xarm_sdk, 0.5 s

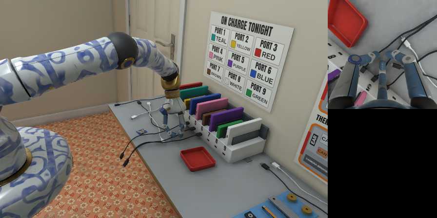R 641 132 817, 3 -34 -94, -8 94 -34, 18, tips 0 -17 147, 15 8 147, -15 9 147. Base. Camera 198 -558 1367, 42 77 -47, 89 -46 4
arm.set_servo_cartesian([641.3, 132.5, 816.9, -160.2, 0.0, -175.0])
arm.set_gripper_position(109)
arm.move_thumb(0.0, -16.5, 146.5)
arm.move_index(15.1, 8.5, 146.8)
arm.move_middle(-15.2, 8.9, 146.8)
base.move(0.0, 0.0, 0.0)

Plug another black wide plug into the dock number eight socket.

arm.set_servo_cartesian([621.8, 127.0, 796.3, -160.4, 0.2, -175.0])
arm.move_thumb(0.0, -16.9, 146.7)
arm.move_index(15.0, 8.5, 146.8)
arm.move_middle(-15.3, 8.2, 146.4)
base.move(0.0, -0.2, 0.0)
